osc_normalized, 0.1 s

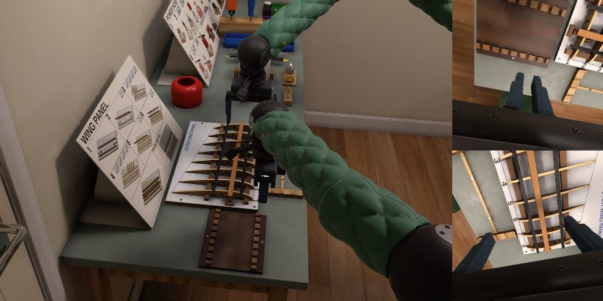R 815 -18 120, 0 0 -100, 98 21 0, 110. L 699 269 117, 0 0 -100, 21 -98 0, 14. Camera 535 1076 878, 24 -75 -61, -95 -32 2

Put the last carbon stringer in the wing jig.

[0.017, -0.120, 0.057, 0.000, 0.000, 0.000, -1.00, 0.000, 0.000, 0.000, 0.000, 0.000, 0.000, 0.75]
